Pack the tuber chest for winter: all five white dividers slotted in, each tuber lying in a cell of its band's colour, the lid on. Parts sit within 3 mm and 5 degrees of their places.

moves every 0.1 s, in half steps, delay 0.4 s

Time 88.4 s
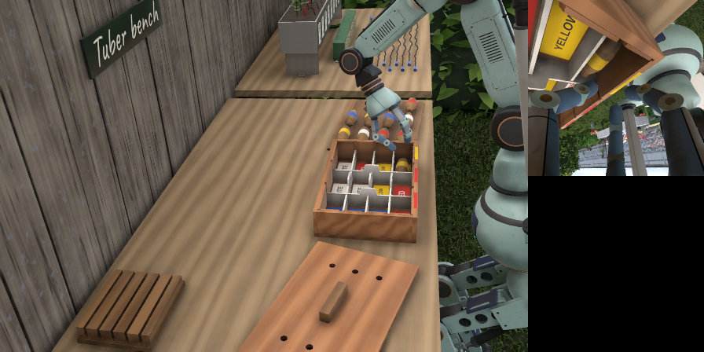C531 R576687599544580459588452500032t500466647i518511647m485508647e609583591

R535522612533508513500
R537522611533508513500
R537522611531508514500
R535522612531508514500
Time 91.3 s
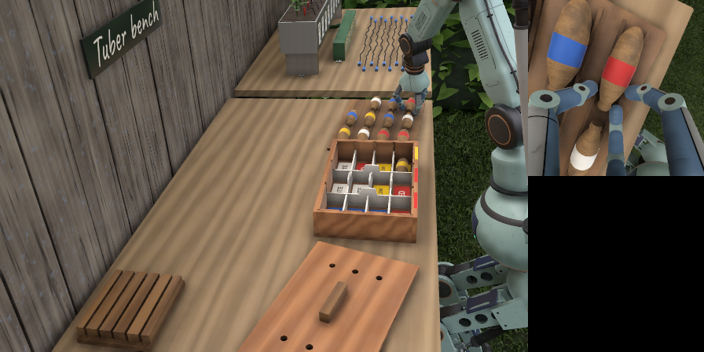C531 R603708689506597524592504460032t500466647i518511647m485508647e615588612

Rt500514497i494495498m505495497
Rt500516495i493493497m507493496
Rt500518493i492490495m506490495
Rt500519492i493489495m506488495
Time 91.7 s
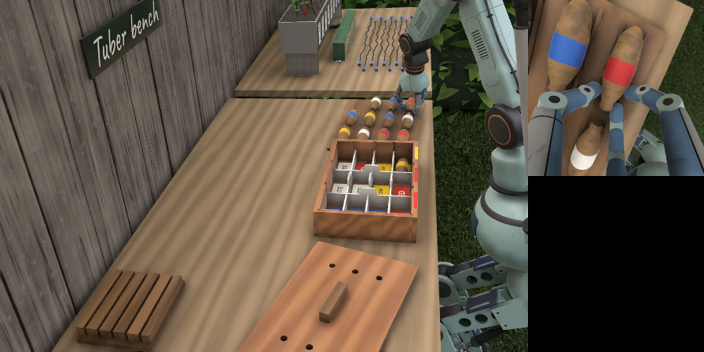C531 R603708689506597524592504460026t500472649i517511647m488508648e615588612

Ri494487495m506487494
hold
hold
R499486498
R495472489
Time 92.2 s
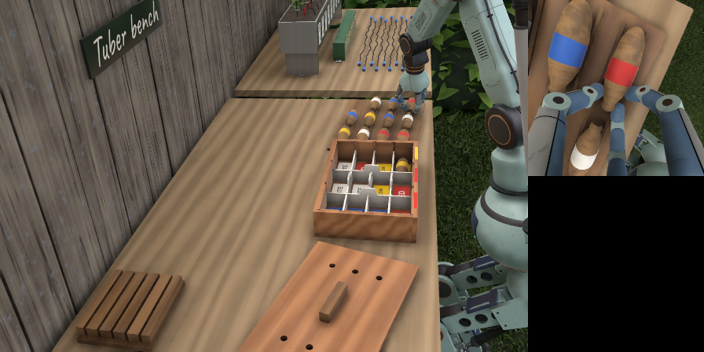C531 R603708689506597524592504460023t500475649i516511648m489509648e615588612

R479462461496498502500
R460458430492498502500
R449458411487498502500
R444460405484496503500
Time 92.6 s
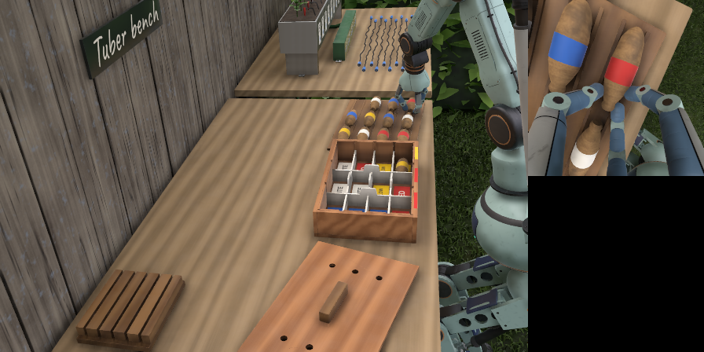C531 R603707689506597524592504460023t500475649i516511648m489509647e615587611

R442460401480496505500
R443460399480496505500
R443460399480496505500
R441460399478496506500
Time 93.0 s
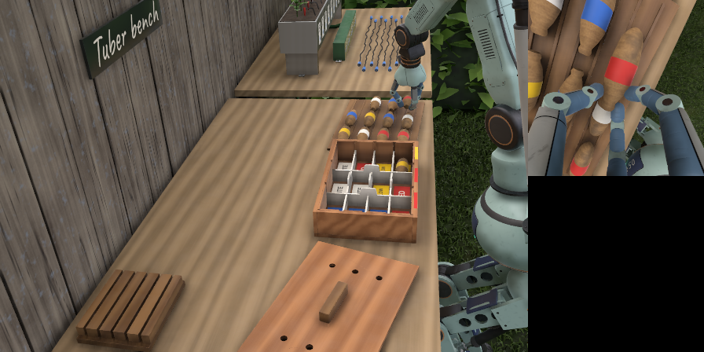C531 R596698676505598519592503462023t500475649i516511648m490509647e617583599

R442460401478496506500
R442460401478496506500
R444460400478498506500
R443460399480498505500
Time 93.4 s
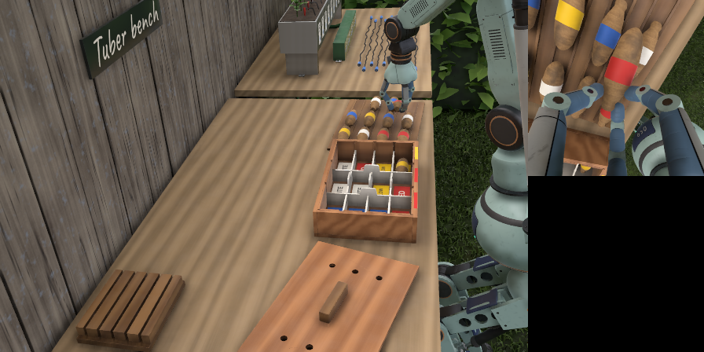C531 R582688651501600504594500465023t500475649i516511648m490509647e622579585

R441460399480496505500
R442460401479496508500
R441464399479496508500
R442476401481498507500
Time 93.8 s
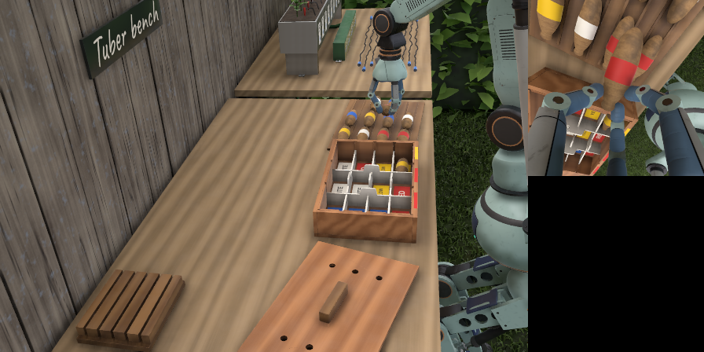C531 R571680631498600491594499467023t500475649i516511648m490509647e626577581

R453520418486498504500
R466566441
R481594469
R493598490
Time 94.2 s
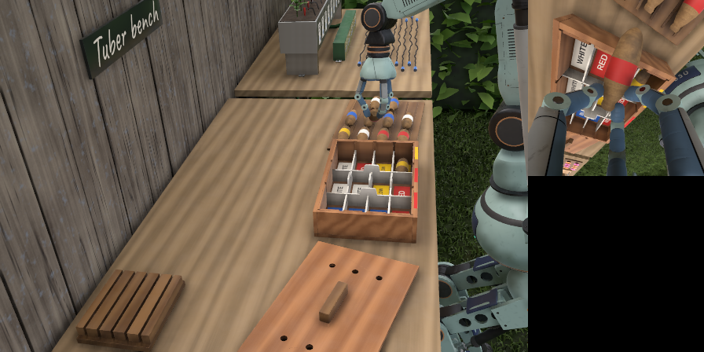C531 R557671606494597477595498470023t500475649i516511648m490509647e629577580

R497574499
R498546501
R500522500
hold
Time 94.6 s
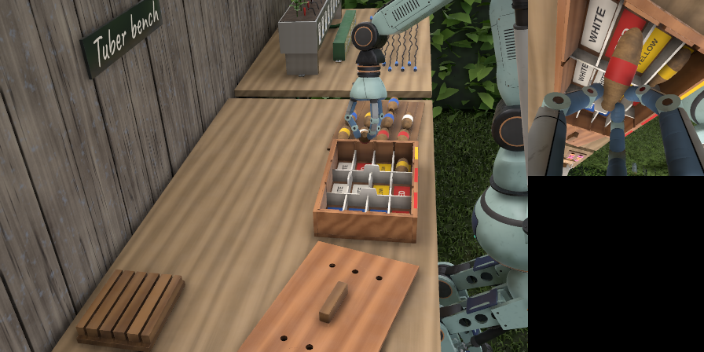C531 R551683595494596472596498471023t500475649i516511648m490509647e623578583

hold
hold
R498508501505504496500
R496516502510508493500
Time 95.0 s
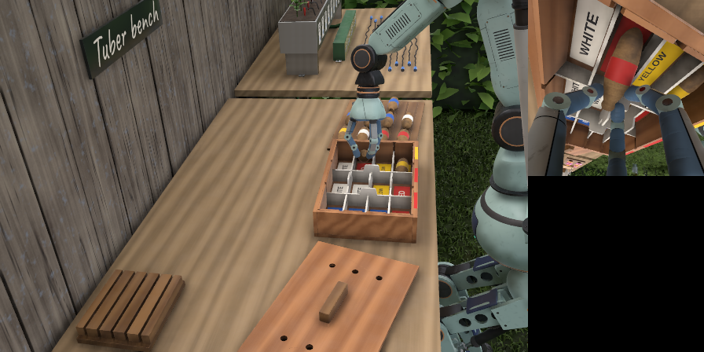C531 R550695595493596472596498471023t500475649i516511648m490509647e617580585

R496518500
R499514498
R500508500
hold
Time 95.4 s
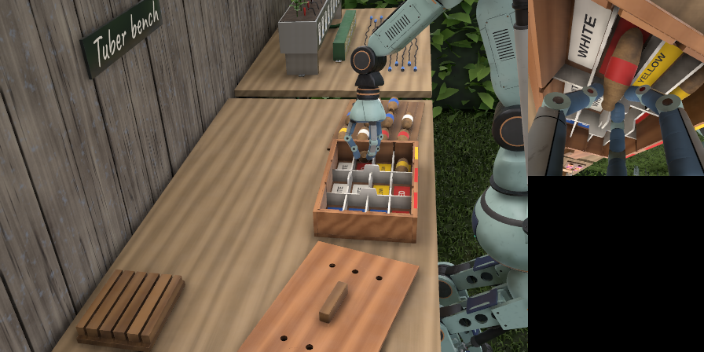C531 R550696595495597475595497469023t500475649i516511648m490509647e616580586

hold
Rt500499499i503500499m498501500
Rt500494498i506500499m496502500
Ri506500499m495503500
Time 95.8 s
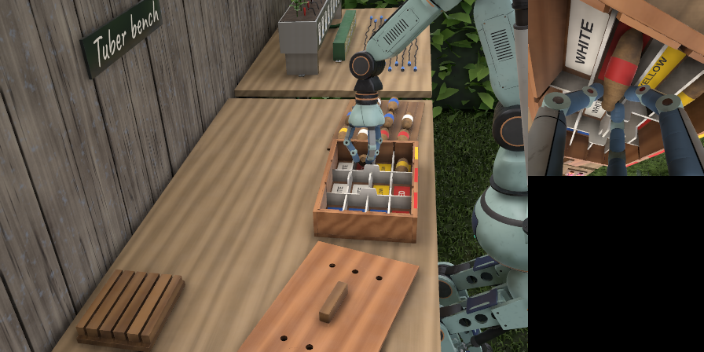C531 R550699595495597476594497467023t500475649i516511648m490509647e614581586

Rt500494497i505499499m496502500
Rt500492500i499500500m499499500
Rt500495501i497500500
Rt500499501
Rt500502500i497500500m500499500
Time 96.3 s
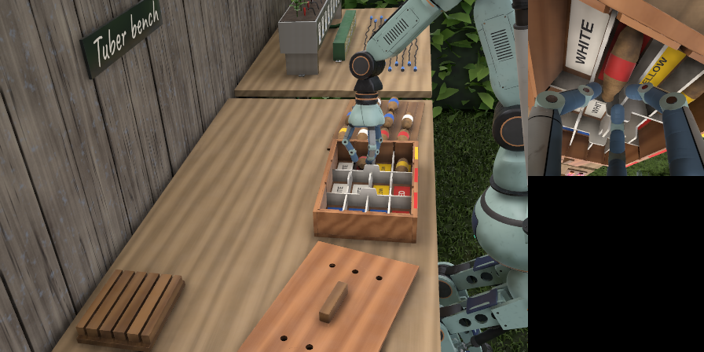C531 R550699595495597477594497467031t500470647i521510647m487510647e614581586

hold
hold
hold
R500484500
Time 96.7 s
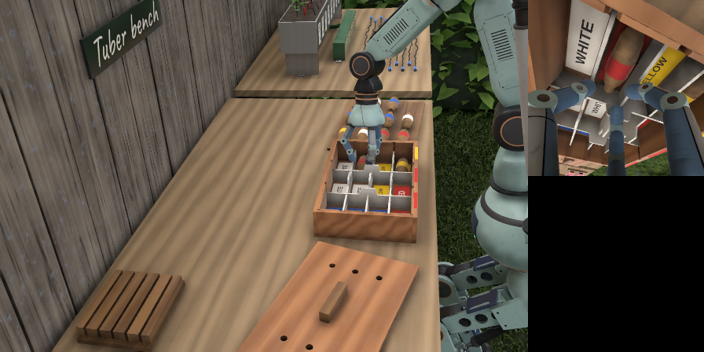C531 R550699595495597477594497467034t500464647i520510646m485510647e615581586

R502466504500498500500
R505452524498486501500
R506446546496472502500
R509464556494458501500
R508488558493446503500
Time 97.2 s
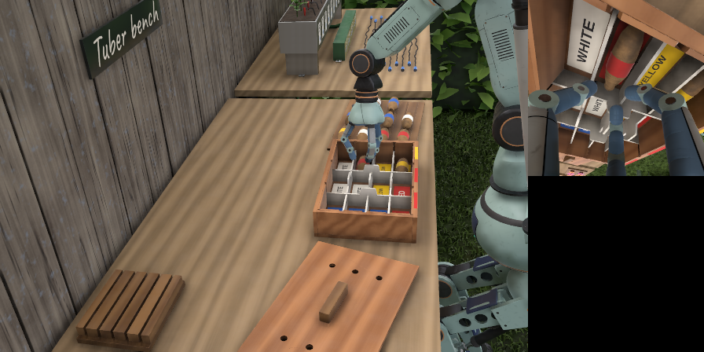C531 R550696595495597477595497468032t500466647i518510646m485509647e615580586

R508504558492440506500
R508508558492440506500
R507510557493442508500
R508510554494442510500
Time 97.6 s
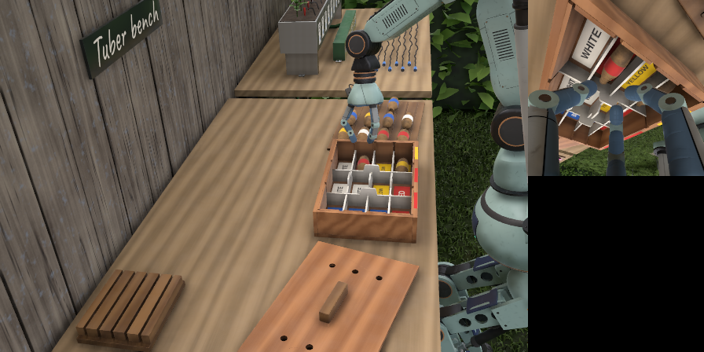C531 R552687607501596472600498498032t500466647i518511646m485509647e615581587

R509510556494442510500
R509510556494442512500
R509510556495442513500
R508508554495442513500
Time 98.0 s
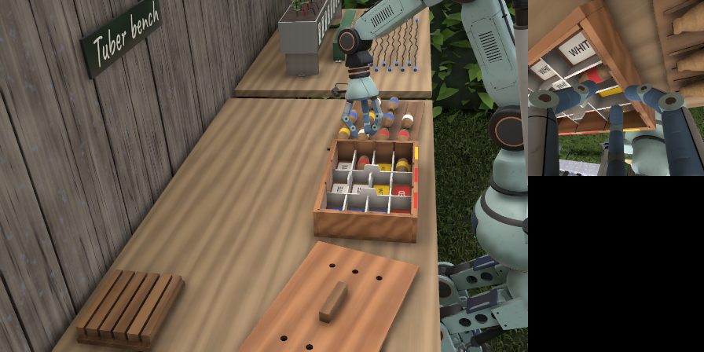C531 R554689618508595468593504536032t500466647i518511646m485509647e609584593

R510508553495442513500
R508510554496442515500
R509510556496442515500
R510510555495442518500
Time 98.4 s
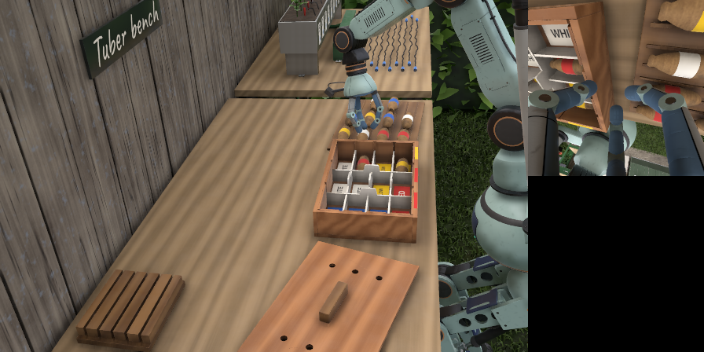C531 R556691630514594469567514573032t500466647i518511646m485509647e604587599

R510510553496444520500
R510508553498444519500
R510508555498444519500
R509508556497446521500
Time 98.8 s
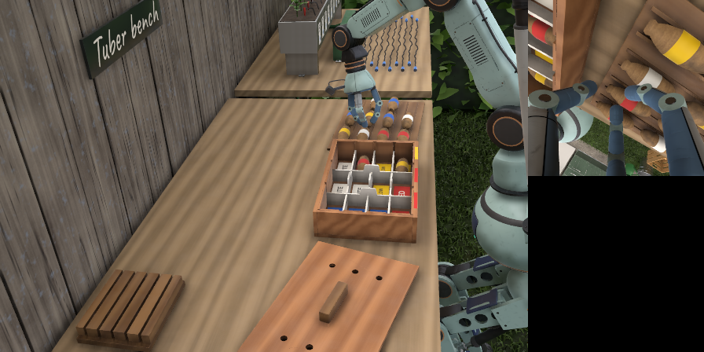C531 R558693643516595472527523593032t500466647i518511646m485509647e601591605

R510510555498446523500
R510510555498444523500
R510508555498444523500
R510510555499446525500
